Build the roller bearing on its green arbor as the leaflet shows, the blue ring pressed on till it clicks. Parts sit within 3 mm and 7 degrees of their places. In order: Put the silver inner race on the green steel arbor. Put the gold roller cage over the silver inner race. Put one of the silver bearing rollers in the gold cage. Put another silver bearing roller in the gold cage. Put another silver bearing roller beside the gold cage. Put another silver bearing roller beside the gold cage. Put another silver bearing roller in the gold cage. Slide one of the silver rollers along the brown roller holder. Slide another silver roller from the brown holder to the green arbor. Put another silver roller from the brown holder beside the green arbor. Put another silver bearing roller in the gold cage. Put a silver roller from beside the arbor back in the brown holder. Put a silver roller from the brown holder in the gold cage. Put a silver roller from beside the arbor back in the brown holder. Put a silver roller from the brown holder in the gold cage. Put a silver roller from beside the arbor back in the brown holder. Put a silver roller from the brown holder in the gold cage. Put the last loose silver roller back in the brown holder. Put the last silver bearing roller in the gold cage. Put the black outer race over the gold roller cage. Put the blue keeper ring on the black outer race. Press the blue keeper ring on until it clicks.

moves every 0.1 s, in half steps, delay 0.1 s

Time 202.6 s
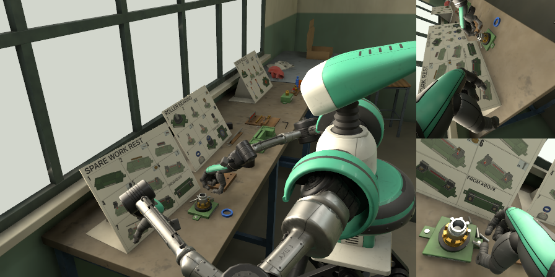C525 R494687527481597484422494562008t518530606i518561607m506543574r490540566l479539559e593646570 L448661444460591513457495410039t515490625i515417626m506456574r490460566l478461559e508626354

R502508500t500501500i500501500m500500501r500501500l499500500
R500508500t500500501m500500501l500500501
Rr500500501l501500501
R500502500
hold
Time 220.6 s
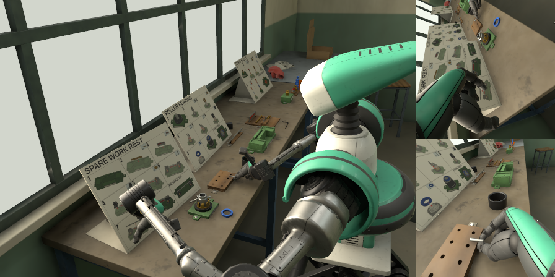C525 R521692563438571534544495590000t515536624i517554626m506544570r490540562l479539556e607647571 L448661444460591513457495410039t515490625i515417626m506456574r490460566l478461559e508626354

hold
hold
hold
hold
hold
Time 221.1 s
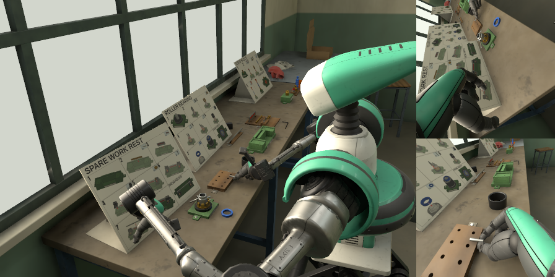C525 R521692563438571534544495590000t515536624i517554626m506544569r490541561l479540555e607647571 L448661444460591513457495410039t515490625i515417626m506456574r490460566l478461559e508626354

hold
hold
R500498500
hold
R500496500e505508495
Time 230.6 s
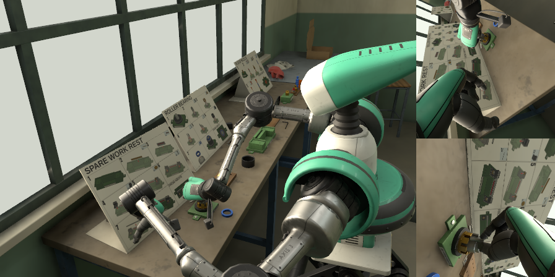C525 R483679509520564574404499527000t515537624i516555626m506544569r490541561l479540555e538606530 L448661444460591513457495410039t515490625i515417626m506456574r490460566l478461559e508626354

hold
hold
hold
hold
hold
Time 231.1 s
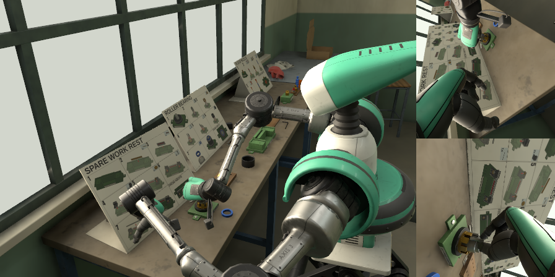C525 R483679509520564574404499527000t515537624i516555626m506544569r490541561l479540555e538606530 L448661444460591513457495410039t515490625i515417626m506456574r490460566l478461559e508626354

R498500502
hold
hold
R500500500
hold
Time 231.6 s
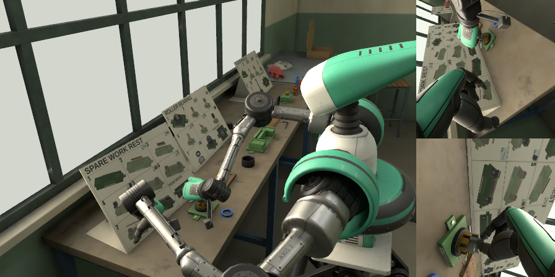C525 R483679509520564574404499527000t515537624i516555626m506544569r490541561l479540555e538606530 L448661444460591513457495410039t515490625i515417626m506456574r490460566l478461559e508626354

hold
Rt502504499i501496499
hold
hold
R500500500
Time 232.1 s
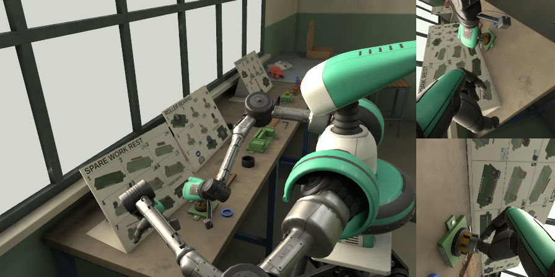C525 R483679509520564574404499527000t516537624i517555626m506544569r490541561l479540555e537606530 L448661444460591513457495410039t515490625i515417626m506456574r490460566l478461559e508626354

R500502500
R502504500
hold
R500502500e501508504
hold
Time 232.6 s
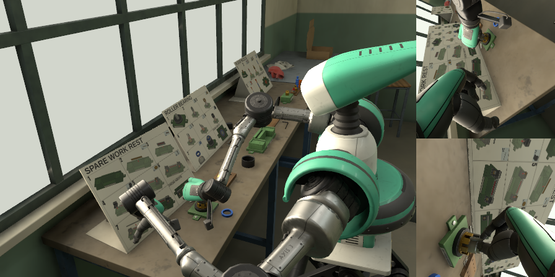C525 R483680509520564574404499527000t516537624i517555626m506544569r490541561l479540555e537607530 L448661444460591513457495410039t515490625i515417626m506456574r490460566l478461559e508626354

hold
hold
hold
hold
R502500500
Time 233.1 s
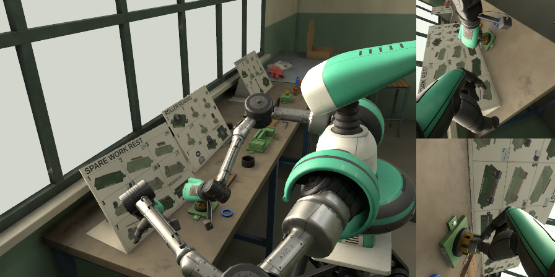C525 R483680509520564574404499527000t516537624i517555626m506544569r490541561l479540555e537608530 L448661444460591513457495410039t515490625i515417626m506456574r490460566l478461559e508626354

hold
R502502500
R500502498
R500504498
hold
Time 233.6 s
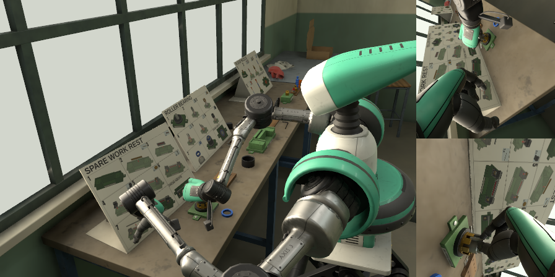C525 R483680508520564574404499527000t516537624i517555626m506544569r490541561l479540555e537608530 L448661444460591513457495410039t515490625i515417626m506456574r490460566l478461559e508626354

hold
hold
R502498500t500502499i500498499
R500496500t499500500i500499500
R500496500t500499500i500501500
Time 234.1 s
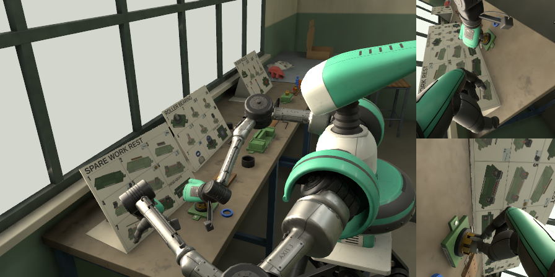C525 R483680508520564574404499527000t516536624i516555626m506544569r490541561l479540555e537608530 L448661444460591513457495410039t515490625i515417626m506456574r490460566l478461559e508626354

R500496500t500498500i500502500
R502494500t501498500i500503500
R500490500t501497500i500503500
R500480500t500497500i499505500m500500502r500500502l500500502
R499468504496494499500t499498500m500499503
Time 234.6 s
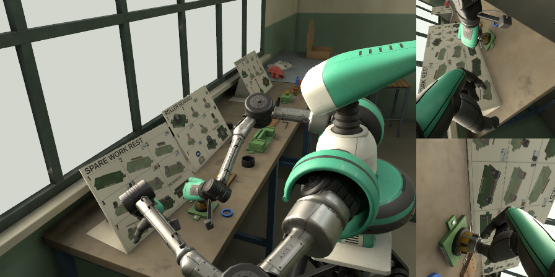C525 R483678508520564574404499527004t516533624i516559626m506544569r490541561l479540556e538607530 L448661444460591513457495410039t515490625i515417626m506456574r490460566l478461559e508626354

R499470514485472491500m500499503r500500502
R498480524474450485500m500500502r500500502l500500502
R496488532465436479500m500500502r500500502e573466611
R496492534462430477500m500501502r500500502e591472614
R494494533460426476500l500499501
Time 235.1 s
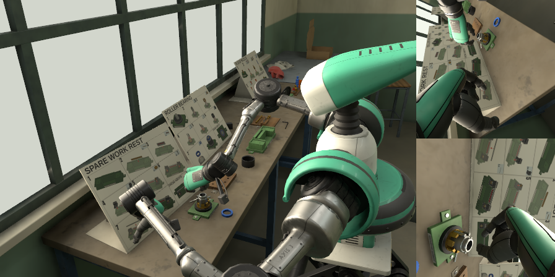C525 R481673514500578563403514482006t515532624i516562626m506543573r490541565l478540559e552599553 L448661444460591514457495410039t515490625i515417626m506456574r490460566l478461559e508626354

R494494533460426476500r500499501
R494496531463432479500e574502560
R491496529465440481500l501500500e552504538
R489496528466446484500e532526526
R487492528468446484500e515554519
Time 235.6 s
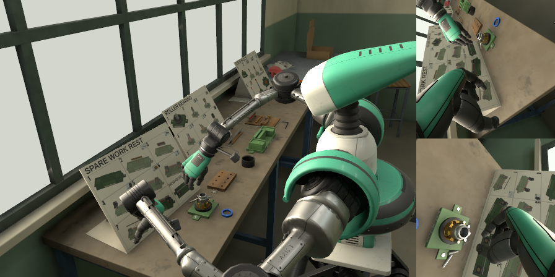C525 R479672521487594531433515427006t515532624i516562626m506544574r490540566l479539559e569600567 L448660444460591514457495410039t515490625i515417626m506456574r490460566l478461559e508626354

R489496528468444484500t500501500i500498500e500580510
R491502527470446484500t500502500e484580497
R491512525472452485500
R493524515481466491500
R495536505491484496500
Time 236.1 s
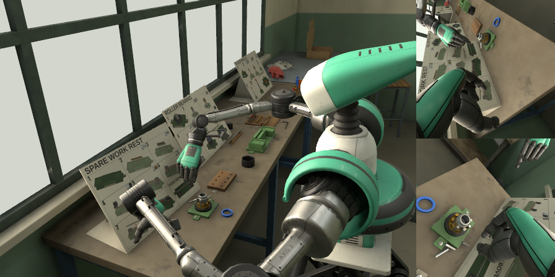C525 R476675526492600503471501404004t515533624i516560626m506544574r490540566l479539559e565617566 L448661444460591513457494410039t515490625i515417626m506456574r490460566l478461559e508626354

R500544502
R502546500
R500544500
R498538500
R500526500
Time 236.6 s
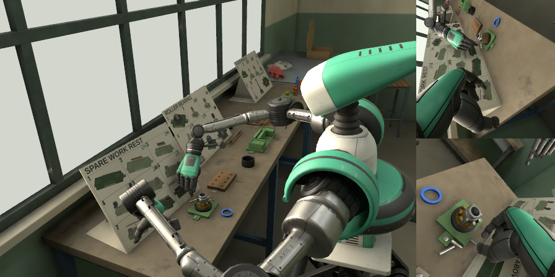C525 R476685527493600502473500404004t515534624i516560626m506544574r490540566l479539559e564622564 L448661444460591513457494410039t515490625i515417626m506456574r490460566l478461559e508626354

hold
hold
hold
R500500500
hold
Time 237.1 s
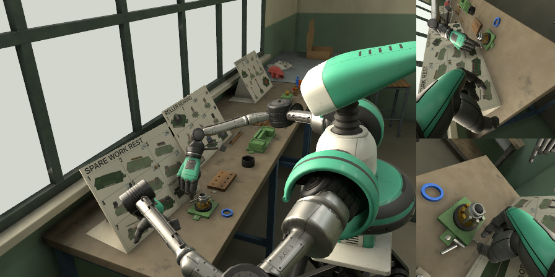C525 R476687527492600502473500404004t515534624i516560626m506544574r490540566l479539559e564624564 L448661444460591513457495410039t515490625i515417626m506456574r490460566l478461559e508626354

hold
hold
R500504500
R502510500
R502514500
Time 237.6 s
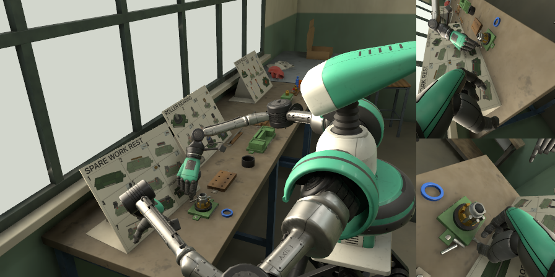C525 R476688527493600502473500404004t515534624i516560626m506544574r490540566l479539559e563624564 L448661444460591513457495410039t515490625i515417626m506456574r490460566l478461559e508626354

R502516500e496500497
R500514500
R500512500
R502510498
R500506500
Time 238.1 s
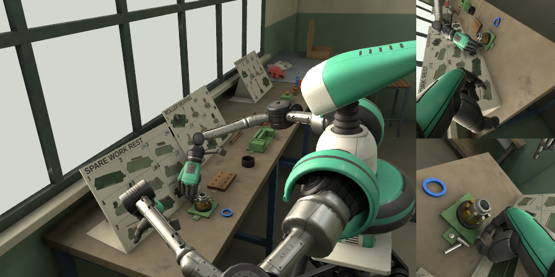C525 R476692527493600502473500404004t515534624i516560626m506544574r490540566l479539559e563625563 L448661444460591513457495410039t515490625i515417626m506456574r490460566l478461559e508626354

hold
hold
hold
hold
hold
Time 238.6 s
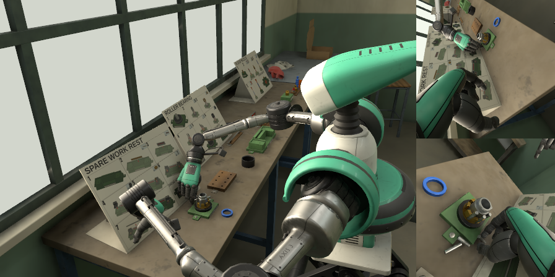C525 R476693527492600502473500404004t515534624i516560626m506544574r490540566l479539559e563625563 L448661444460591513457495410039t515490625i515417626m506456574r490460566l478461559e508626354

hold
hold
R502500498
hold
R500502500
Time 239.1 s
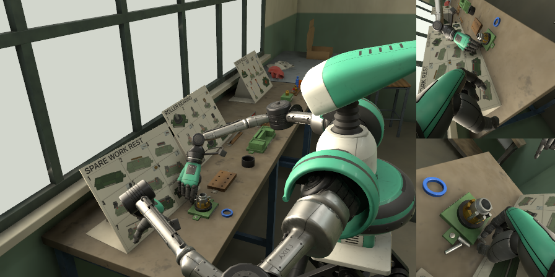C525 R476693526492600502473500404004t515534624i516560626m506544574r490540566l479539559e563625563 L448661444460591513457495410039t515490625i515417626m506456574r490460566l478461559e508626354

hold
hold
hold
hold
hold
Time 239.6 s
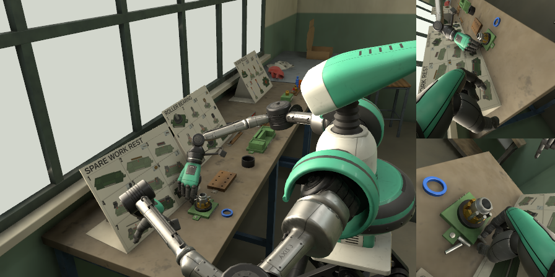C525 R476693527493600502473500404004t515534624i516560626m506544574r490540566l479539559e563626563 L448661444460591513457495410039t515490625i515417626m506456574r490460566l478461559e508626354

hold
hold
R500498500t500502500i501496500
Rt500505500i501493500
Ri501493500
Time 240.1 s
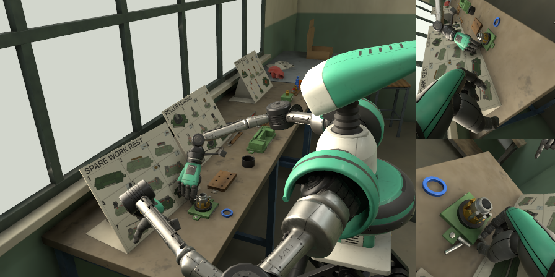C525 R476693527492600502473500404000t515536624i516557626m506544574r490540566l479539559e563626563 L448661444460591513457495410039t515490625i515417626m506456574r490460566l478461559e508626354

Rt500505500i501494499
Rt500503499i500494498
Rt500504498i500494498m500500497r500501498l500500498
Rt501505498r500500497
Rm500500497r500500497l500500497
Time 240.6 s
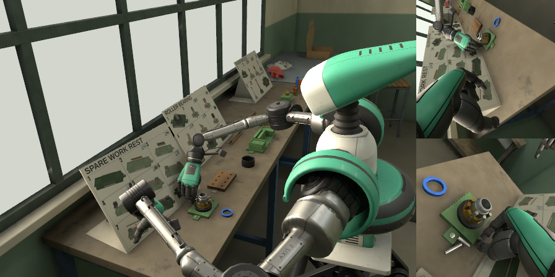C525 R476693527492600502473500404000t515536624i516554626m506544572r490540564l479539558e563626563 L448661444460591513457495410039t515490625i515417626m506456574r490460566l478461559e508626354

Rm500500497r500500497
hold
hold
hold
hold
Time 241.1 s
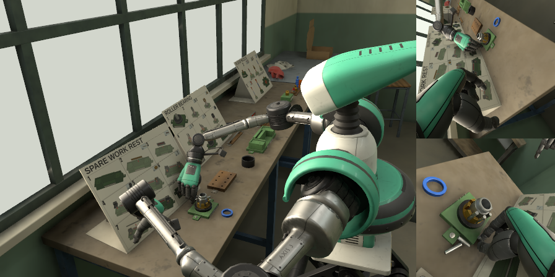C525 R476693527492600502473500404000t515536624i516554626m506544569r490540561l479539556e563626563 L448661444460591513457495410039t515490625i515417626m506456574r490460566l478461559e508626354

hold
hold
hold
Rm500500499r500501499l500501499
R502498500
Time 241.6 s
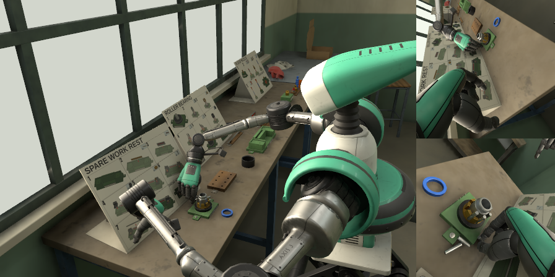C525 R476693527492600502473500404000t515536624i516554626m506544569r490540561l479539556e563626563 L448661444460591513457495410039t515490625i515417626m506456574r490460566l478461559e508626354

R502496500
R500494500
R500494500
hold
R500498500
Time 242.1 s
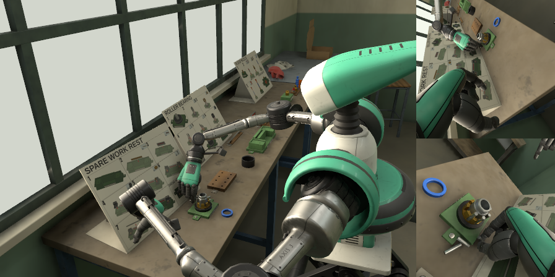C525 R476692527492600502473500404000t515536624i516554626m506544568r490541560l478540555e563625564 L448661444460591513457495410039t515490625i515417626m506456574r490460566l478461559e508626354

hold
hold
hold
R502486500
R504474503
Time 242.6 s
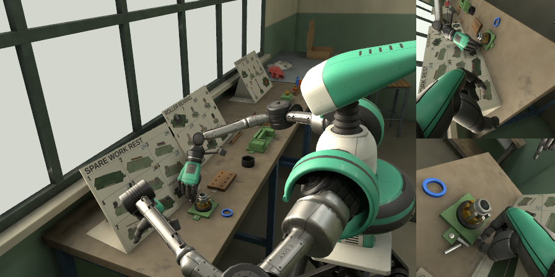C525 R476692527493600502473500404000t515536624i516554626m506544568r490541560l478540555e563625563 L448661444460591513457495410039t515490625i515417626m506456574r490460566l478461559e508626354

R504464509
R509462516
R521468532
R534478547
R541486554500500502500e548488529
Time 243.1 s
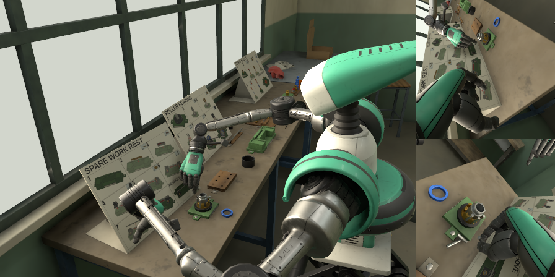C525 R480683532492600502473500404000t515536624i516554626m506544568r490541560l478540555e567622566 L448661444460591514457495410039t515490625i515417626m506456574r490460566l478461559e508626354

R547490555501502504500e557486531
R557494555504504511500e577490536
R566498553505508515500e597494536
R572502552507508518500e604496531
R572502554507508520500e610494522
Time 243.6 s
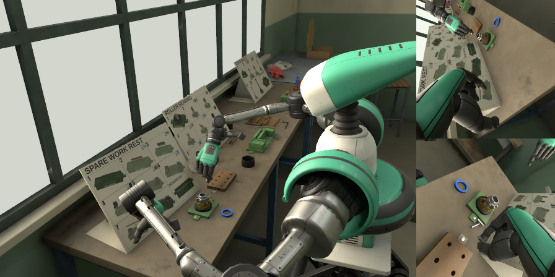C525 R495681548481598507468501405000t515536624i516554626m506544568r490541560l478540555e591619577 L448660444460591514457495410039t515490625i515417626m506456574r490460566l478461559e508626354

R574506552506510521500
R572504552506510521500
R568506549507508520500
R563506546507508518500
R547514535504506513500
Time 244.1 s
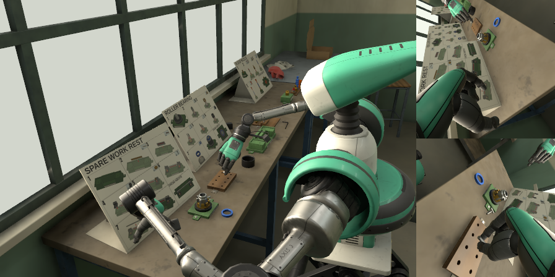C525 R512683561465593515461500408000t515536624i516554626m506544568r490541560l478540555e614618578 L448661444460591514457495410039t515490625i515417626m506456574r490460566l478461559e508626354

R527524521503504509500
R513528508
R506526503
hold
R500504500
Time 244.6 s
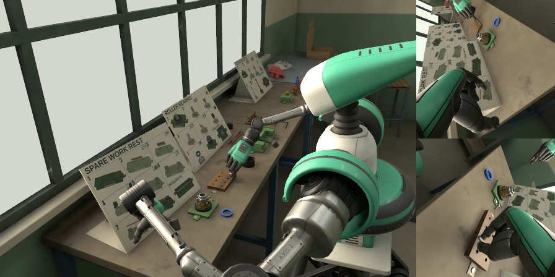C525 R517689565461590518459500409000t515536624i516554626m506544568r490541560l478540555e623618577 L448661444460591513457495410039t515490625i515417626m506456574r490460566l478461559e508626354

hold
hold
hold
hold
hold
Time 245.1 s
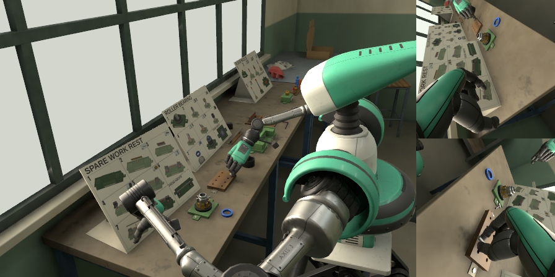C525 R517689565461590518459500409000t515536624i516554626m506544568r490541560l478540555e623618577 L448661444460591513457495410039t515490625i515417626m506456574r490460566l478461559e508626354

R500500500
R502502498
R502504498
R502504500
hold
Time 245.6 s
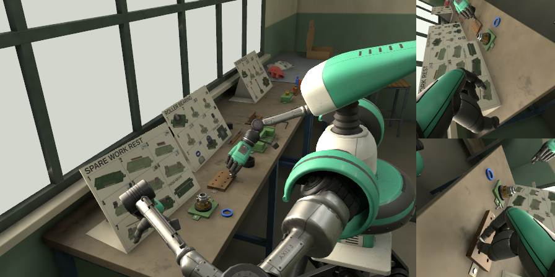C525 R517689565461590518459500409000t515536624i516554626m506544568r490541560l478540555e623618577 L448661444460591513457495410039t515490625i515417626m506456574r490460566l478461559e508626354

Rt500504499i501497499
Rt500501500i500499500
Rt500499500i500501500
Rt500499500i500501500
Rt500498500i500502500
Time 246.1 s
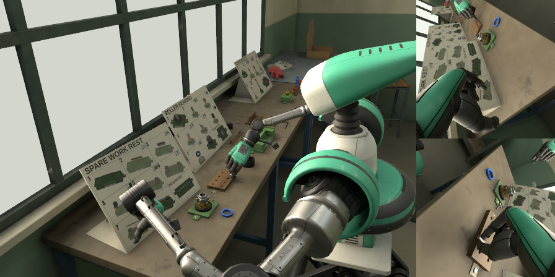C525 R518689565461590518459500409000t515534625i516554626m506544568r490541560l478540555e623618577 L448661444460591513457495410039t515490625i515417626m506456574r490460566l478461559e508626354

Rt500498500i499505500
Rt501497500i499508500
R500500500t501497499i499508499
Rt500499500
Rt500501500i500505500m500500502r500500501l500500501
